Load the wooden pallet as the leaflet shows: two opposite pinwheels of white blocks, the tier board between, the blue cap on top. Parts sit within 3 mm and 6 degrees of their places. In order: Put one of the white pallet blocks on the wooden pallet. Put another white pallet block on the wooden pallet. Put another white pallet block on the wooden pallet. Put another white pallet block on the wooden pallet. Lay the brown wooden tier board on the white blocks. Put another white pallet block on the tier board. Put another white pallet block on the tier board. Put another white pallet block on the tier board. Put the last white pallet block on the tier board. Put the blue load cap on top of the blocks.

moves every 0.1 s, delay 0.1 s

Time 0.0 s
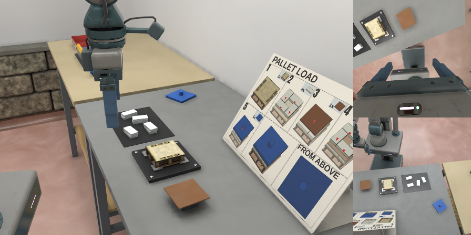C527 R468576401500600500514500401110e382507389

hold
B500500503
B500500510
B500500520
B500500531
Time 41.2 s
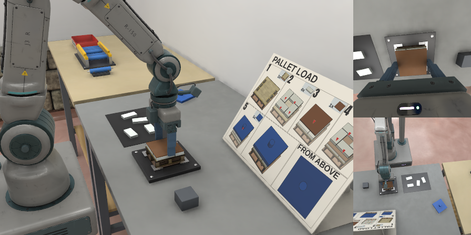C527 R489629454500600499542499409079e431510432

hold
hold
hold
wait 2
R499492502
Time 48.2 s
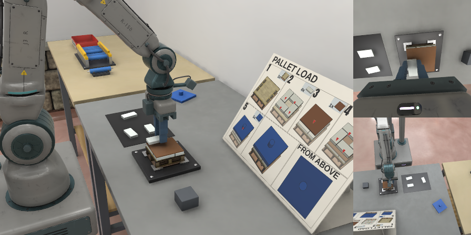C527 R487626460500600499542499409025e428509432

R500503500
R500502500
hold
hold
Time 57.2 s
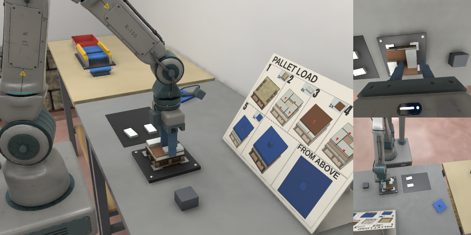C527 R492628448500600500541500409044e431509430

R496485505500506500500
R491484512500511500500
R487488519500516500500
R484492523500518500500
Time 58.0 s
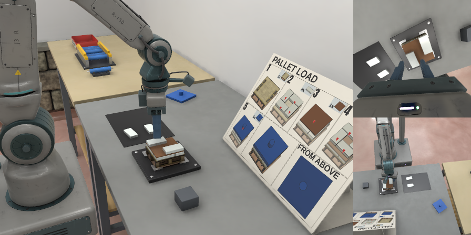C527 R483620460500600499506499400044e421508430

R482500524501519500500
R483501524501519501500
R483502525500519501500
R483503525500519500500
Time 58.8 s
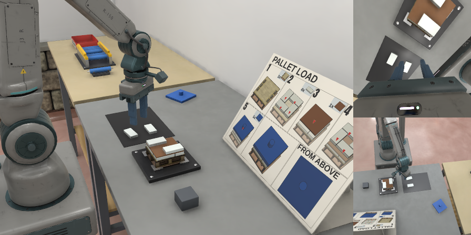C527 R468622480500600499452500412044e420508433

R484511522500519501500
R485514521500519500500
R486517518500518500500
R490518513500516500500
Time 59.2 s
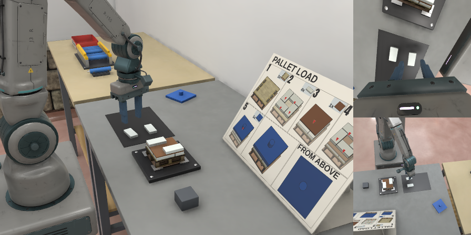C527 R462627490500600499429499429044e425509438

R494517508501514500500
R497510504501508500500
hold
R500500500500500500500
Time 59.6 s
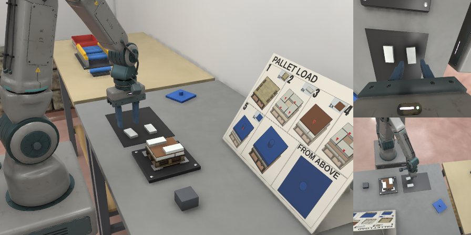C527 R458633494500600500417500444044e429511442

hold
R500501500
R501505500
R501510499
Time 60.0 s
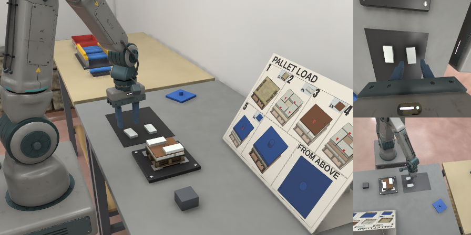C527 R458634494500600500417500444044e429511443

R501513499
R500513500
R500509500
R500505500
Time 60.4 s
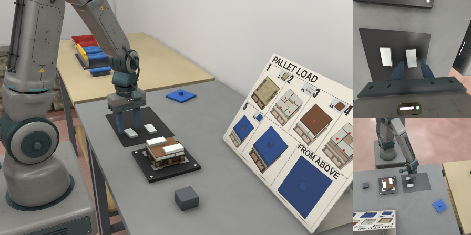C527 R459639494499600500417499444044e433512446

hold
hold
hold
R500500500500500500475
hold
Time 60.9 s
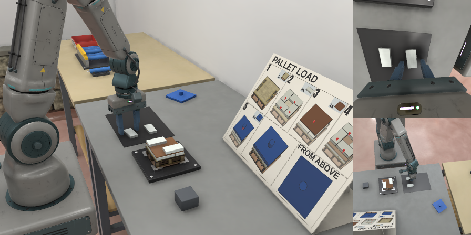C527 R459640494499600500417499444044e433512446

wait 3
R500500500500500500490
hold
hold
R501491499500501500500
R502481496
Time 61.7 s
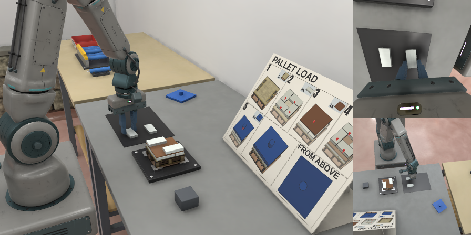C527 R459640494499600500417499444025e433512446

R507471488500502500500
R512466479500503500500
R517468471500504500500
R520474464500504500500
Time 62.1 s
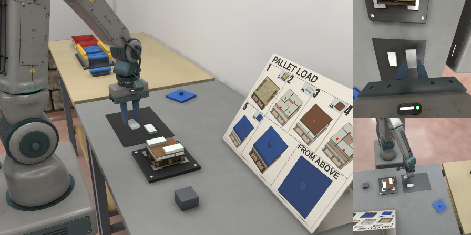C527 R462627487500600500415500447025e425509438

R523482460499504500500
R524487458499504500500
R524492457499504500500
R524496457500503500500
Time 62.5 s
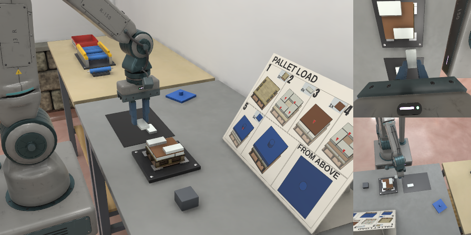C527 R472620471499600500412500452025e417508430

R524501458500503500500
R522506462499504499500
R517510472499503499500
R510511482499502500500
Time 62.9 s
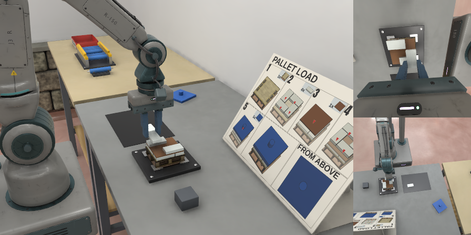C527 R481621454499600500410500457025e418508428

R505508491
hold
hold
R500500501
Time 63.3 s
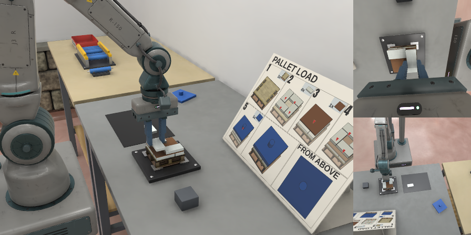C527 R483623451499600500409499458025e421508429

hold
hold
R500502500
R500505499
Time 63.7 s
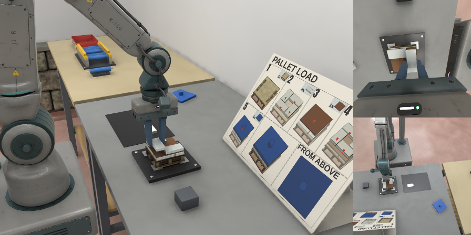C527 R483624451499600500409499458025e421508429

R500507499
R499507499
R499507500
R500505500
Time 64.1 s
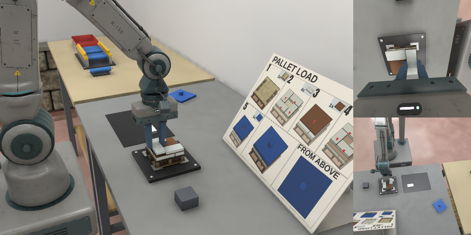C527 R483626451499600500409499458025e423508429

R500503500
R500502500
hold
hold
R500501500500500500519
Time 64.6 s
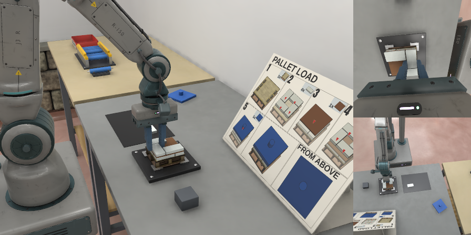C527 R483628451499600500409499458025e424508430

hold
hold
hold
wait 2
R500491503
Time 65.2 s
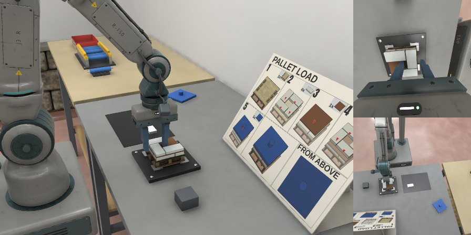C527 R483628451499600500409499458044e425508430

R499482510
R496481526
R495486542500499500500
R494494552
